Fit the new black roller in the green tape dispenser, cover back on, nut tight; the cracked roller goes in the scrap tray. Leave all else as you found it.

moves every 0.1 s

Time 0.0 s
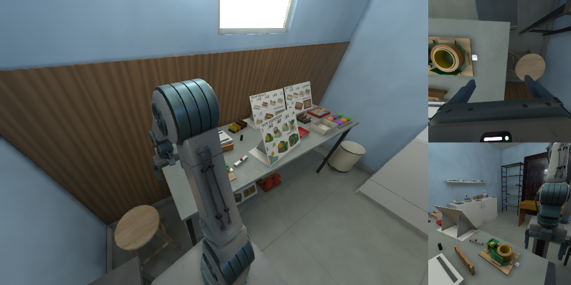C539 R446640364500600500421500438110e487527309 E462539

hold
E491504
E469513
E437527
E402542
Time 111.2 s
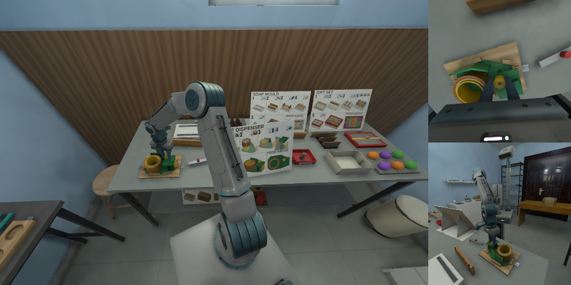C545 R430662379500600499597500475025e492551345 E475546

R500500500500556500500
R500500500500556500500
R500500500500556500500
R500500500500557500500
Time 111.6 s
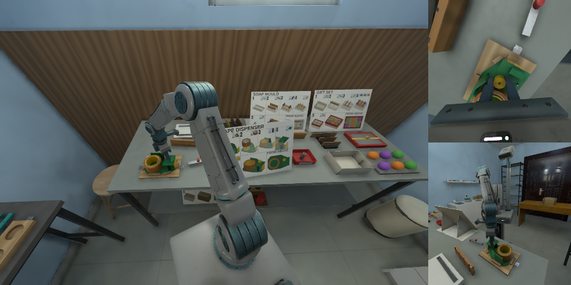C545 R430662379499600499549500413025e486548339 E475546

R500500500500557500500
R500500500500556500500
R500500500499556500500
R500500499499556500500
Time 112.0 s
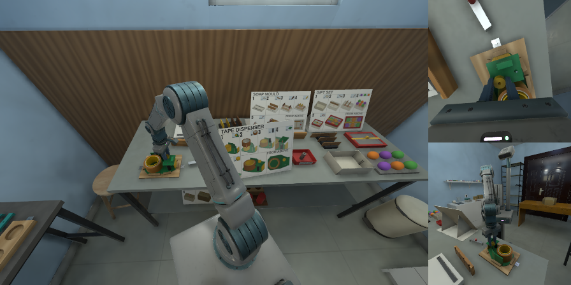C545 R430662379499600499471499404025e480546334 E475546

R500500499499556500500
R500500499499556499500
R500500499499557500500
R500500499499557500500
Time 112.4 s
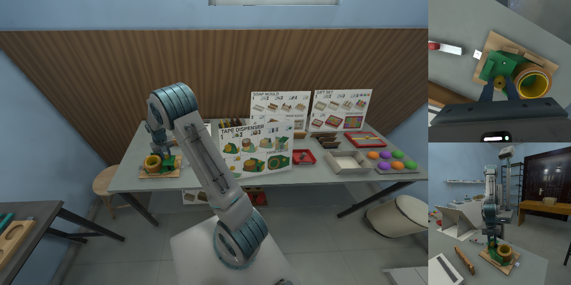C545 R430662379500600500411499455025e474546329 E475546

R500500499499556500500
R500500499499556500500
R500500499499556500500
R500500499499556500500
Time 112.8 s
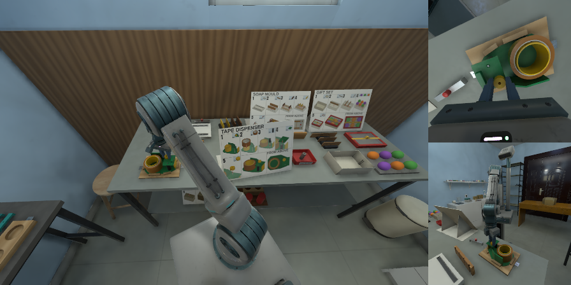C545 R430662379500600499405500533025e468547324 E475546

R500500499499556500500
R500500499499557500500
R500500499499557500500
R500500499499556499500
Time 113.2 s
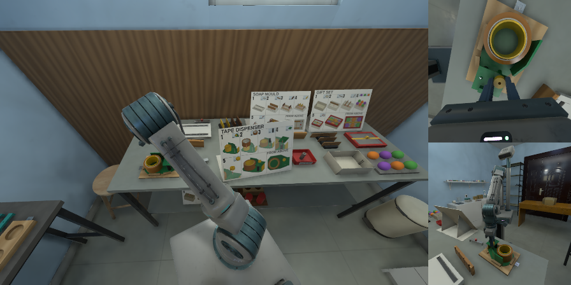C545 R430662379499600499459500591025e462548319 E475546

R500500499499556499500
R500500499499556499500
R500501499499553499500e483510487
R500501499499534500500
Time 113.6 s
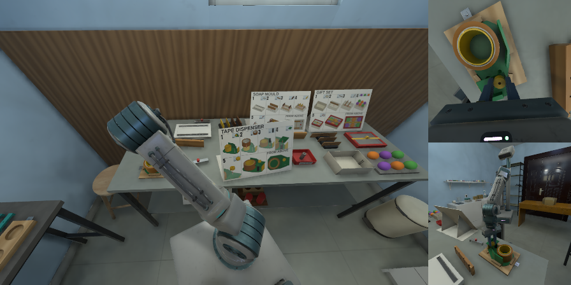C545 R430662379499600500535500594025e456551314 E475546

R500500499499513500510
R500500499499502500508
hold
hold
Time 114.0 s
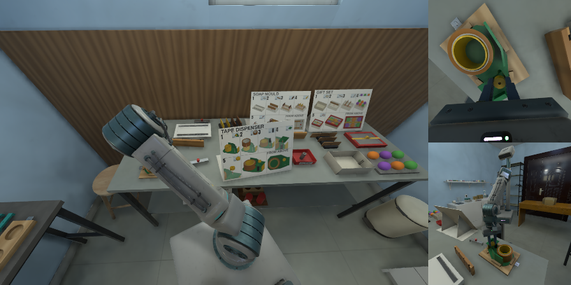C545 R430662379499600500546500589025e455552312 E475546

hold
hold
hold
hold
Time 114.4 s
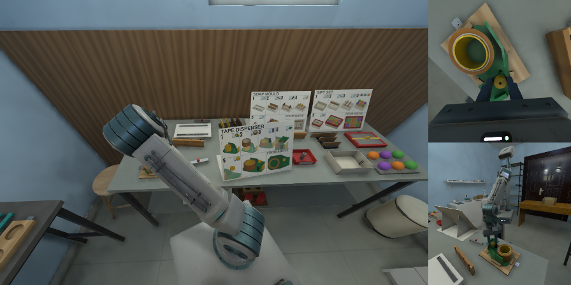C545 R430662379499600499546501589033e455552313 E475546

hold
R500500501500477500500
R500500501500455500500
R501499501500444501500
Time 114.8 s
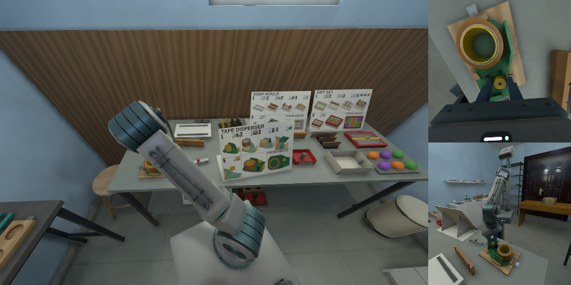C545 R430662379500600499507501600033e457551315 E475546

R501499500500444501500
R500500500501444500500
R500500500501444500500
R500500500500444500500
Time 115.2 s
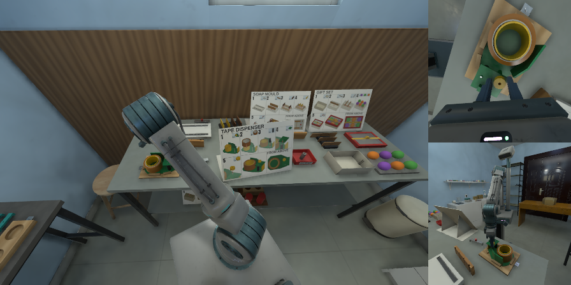C545 R430662379500600499433500575033e463548320 E475546

R501499500500444501500
R500499501500444501500
R500500500500443500500
R500500500500443500500
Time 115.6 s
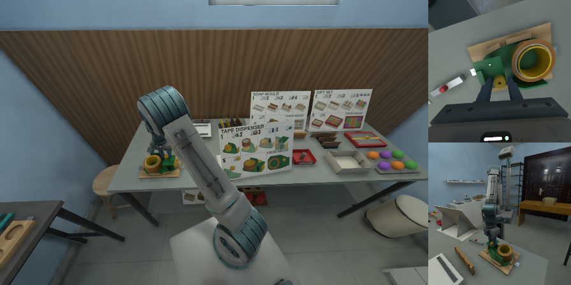C545 R430662379500600499400500503033e469546325 E475546

R500500500500444500500
R501500500500444500500
R500500500500444500500
R500500500500444501500
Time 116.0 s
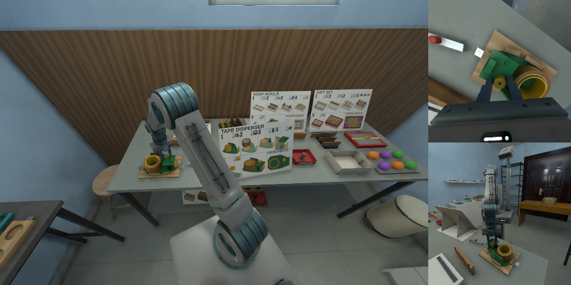C545 R430662379500600499428499430033e475546330 E475546

R500499500500444501500
R501500500500444500500
R500500500500444500500
R500500500500444500500
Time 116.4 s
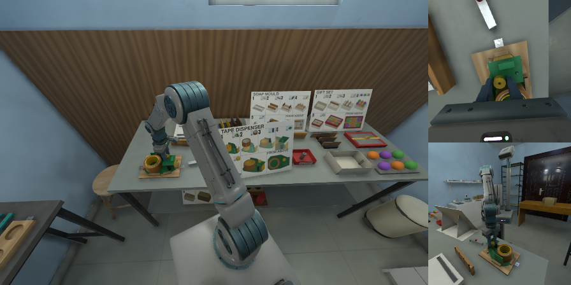C545 R430662379500600499501499400033e481547335 E475546

R500500500500444500500
R500500500500443500500
R500500500500443501500
R501500500500444501500
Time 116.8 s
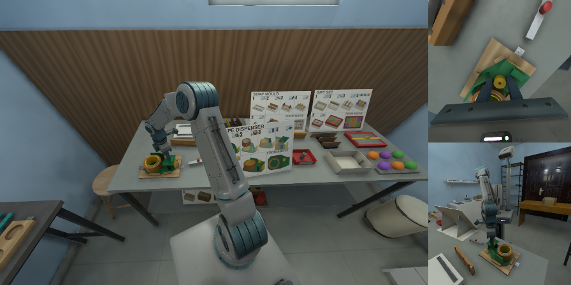C545 R430662379499600499573500432033e487548341 E475546

R501501500500444500500
R500500500501444500500
R500500500501448500500
R500500500500466500500
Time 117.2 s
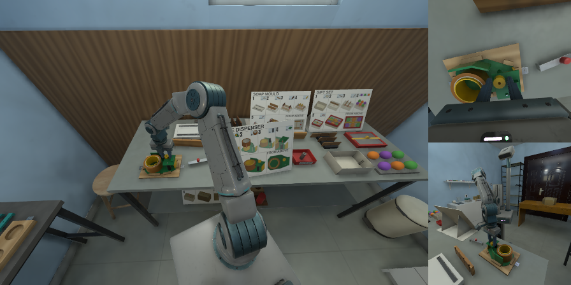C545 R430662379500600499600500500033e493551346 E475546

hold
hold
hold
R501500500500500500467
hold
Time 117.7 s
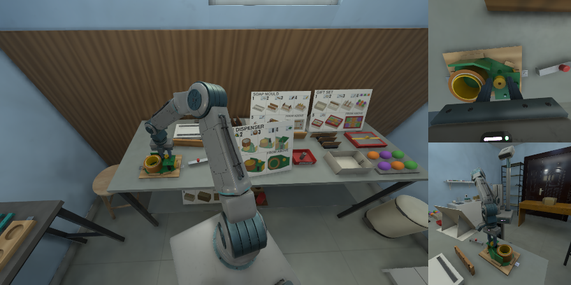C545 R430662379500600499600500505026e494552347 E475546

hold
hold
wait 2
R500500500500523500500
R500500500500545500500
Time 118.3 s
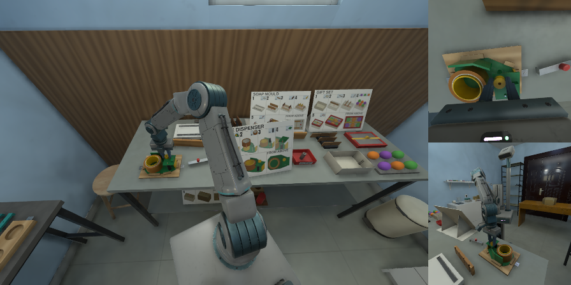C545 R430662379500600499600500494025e493551346 E475546

R500500499500556500500
R500500499500557500500
R500500500500557500500
R500500500500557500500
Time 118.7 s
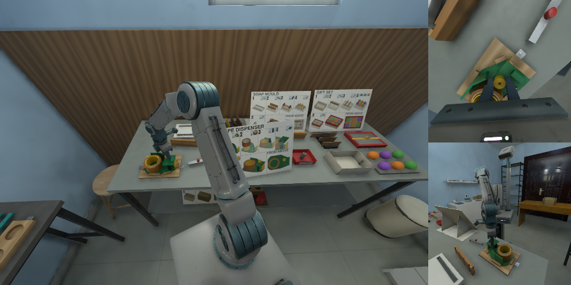C545 R430662379500600499565500424025e487548341 E475546

R499500500500556500500
R499500500500557500500
R499500500500557500500
R500500500500557500500
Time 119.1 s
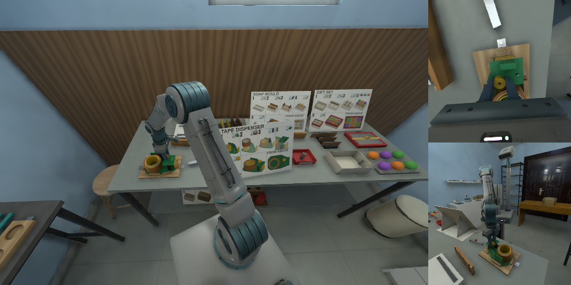C545 R430662379500600499489499401025e481547335 E475546

R500500500499556500500
R500500500499557500500
R500500500500557500500
R500500500500557500500
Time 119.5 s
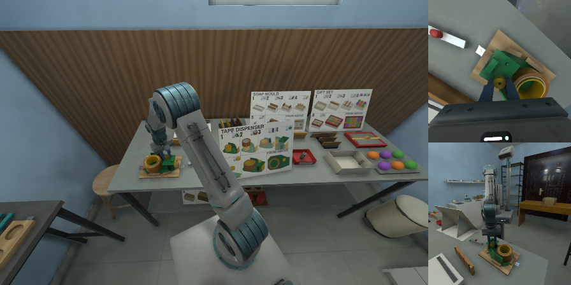C545 R430662379500600499420499439025e475546330 E475546

R500500500499557500500
R500500500499557500500
R500500500499556500500
R500500499500556500500
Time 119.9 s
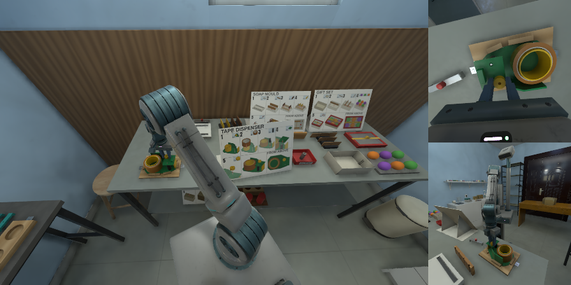C545 R430662379500600499401500516025e469547325 E475546

R500500499500557500500
R500500500499557500500
R500500500499557500500
R500500500499556500500
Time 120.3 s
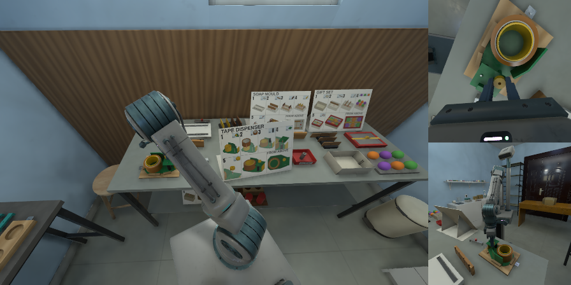C545 R430662379499600499444500583025e463548320 E475546

R500500500500552500500
R500500500500546500500
R500500500499538500500
R500500500499532500500
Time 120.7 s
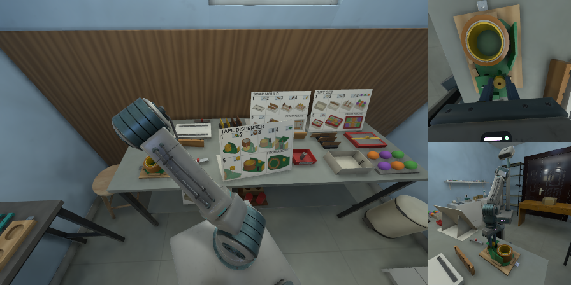C545 R430662380499600500506501600025e458550316 E475546

R500500500499526500500e490505493
R500500499499520499500
R500500499500511499500
R500500499500505500500
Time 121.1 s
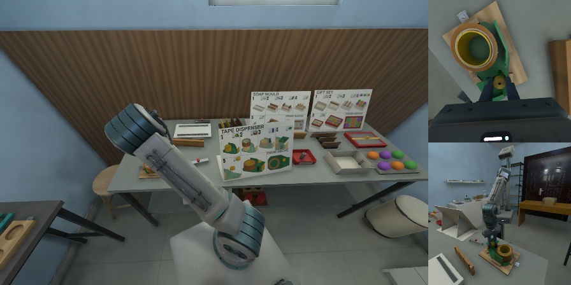C545 R430662379500600499533501594026e455552313 E475546

hold
hold
R501501500499501500512
hold
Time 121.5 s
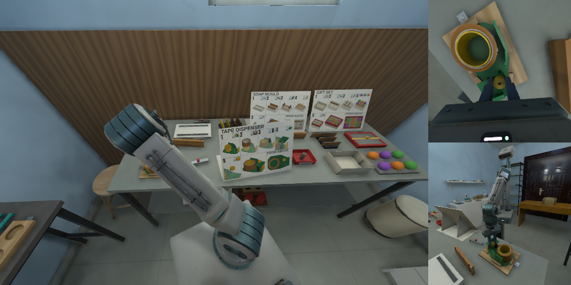C545 R430663379499600499534501594036e455552314 E475546

R500500500
hold
R500498500
R501488500
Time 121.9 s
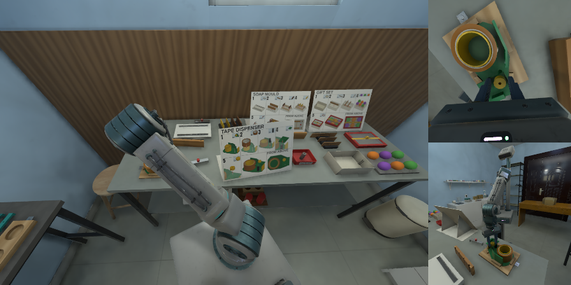C545 R430662379500600499535501594037e455552314 E475546

R502475499500500500540
R504462495501500500540
R508455491500500500528
R514455484
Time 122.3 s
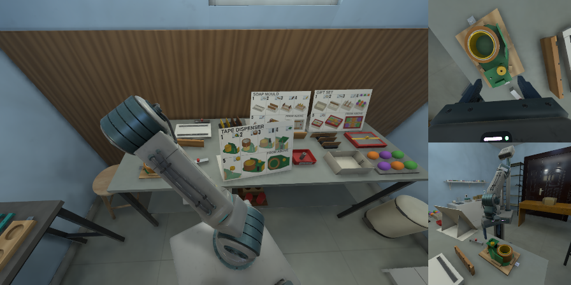C545 R432646377499600499535501594080e460544308 E475546

R518461480
R515471481
R511481486
R506491493
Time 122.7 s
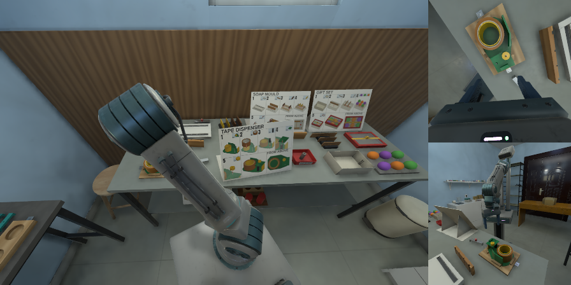C545 R438635370499600499534501594080e469535301 E475546

hold
hold
hold
hold
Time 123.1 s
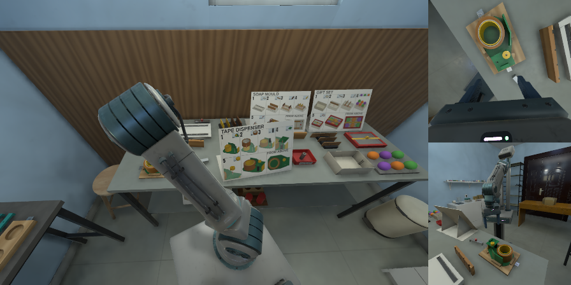C545 R438635370499600499534501594080e470534300 E475546

hold
hold
hold
hold
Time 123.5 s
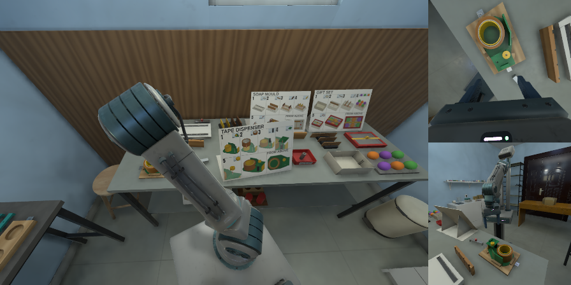C545 R438635370499600499534501594080e470534300 E475546

hold
